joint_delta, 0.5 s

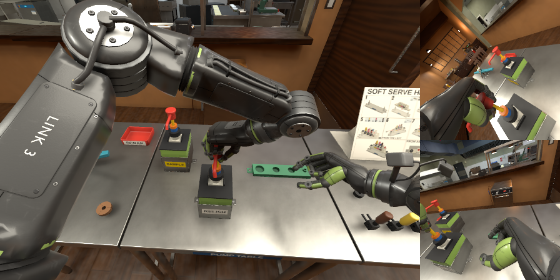R joints 88 81 -100 127 86 -22 60, 422 -170 1049, -4 77 -64, 100 4 -1, 24, tips 16 20 125, 15 74 125, 6 43 74, -10 40 66, -21 39 59. L joints 119 -3 -114 90 106 -114 152, 415 52 1090, -7 24 -97, -29 -93 -21, 6, tips 13 -35 123, 24 -56 125, 6 -57 124, -10 -43 56, -22 -42 51. Torso joints 462. Base. Head 11 43. Camera 105 12 1437, 72 14 -68, 18 -98 0

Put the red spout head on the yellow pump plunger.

R502500502501501497502499t500499500i500500500m500500500r500500500l500500500 L519435431433555492461494t500486495i498507498m500507496r500500500l501501500 T498 B500500500
